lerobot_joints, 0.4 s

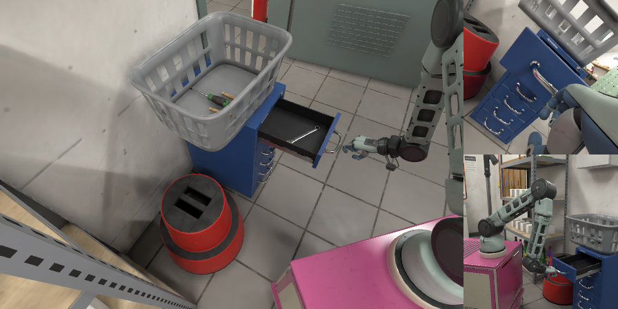R joints 13 54 -17 136 -68 -71 -3, 693 -133 514, 21 22 -95, 68 67 31, 12, tips 15 22 91, 15 56 92, 5 37 62, -8 34 56, -18 33 50. Camera 266 420 1343, 55 -11 -83, -25 -97 -4
{"j1.pos": 12.7, "j2.pos": 53.6, "j3.pos": -17.3, "j4.pos": 136.2, "j5.pos": -67.6, "j6.pos": -70.9, "j7.pos": -2.6, "grip.pos": 14, "thumb_x.pos": 14.7, "thumb_y.pos": 22.4, "thumb_z.pos": 90.8, "index_x.pos": 14.8, "index_y.pos": 56.4, "index_z.pos": 92.0, "middle_x.pos": 5.4, "middle_y.pos": 36.7, "middle_z.pos": 61.9, "ring_x.pos": -8.0, "ring_y.pos": 33.7, "ring_z.pos": 55.5, "little_x.pos": -17.5, "little_y.pos": 32.7, "little_z.pos": 49.9}

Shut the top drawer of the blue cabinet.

{"j1.pos": 11.2, "j2.pos": 53.5, "j3.pos": -16.0, "j4.pos": 135.2, "j5.pos": -66.2, "j6.pos": -69.6, "j7.pos": -1.4, "grip.pos": 14, "thumb_x.pos": 14.8, "thumb_y.pos": 22.7, "thumb_z.pos": 91.1, "index_x.pos": 14.9, "index_y.pos": 56.4, "index_z.pos": 92.0, "middle_x.pos": 5.5, "middle_y.pos": 36.7, "middle_z.pos": 62.0, "ring_x.pos": -8.0, "ring_y.pos": 33.7, "ring_z.pos": 55.6, "little_x.pos": -17.4, "little_y.pos": 32.7, "little_z.pos": 49.9}
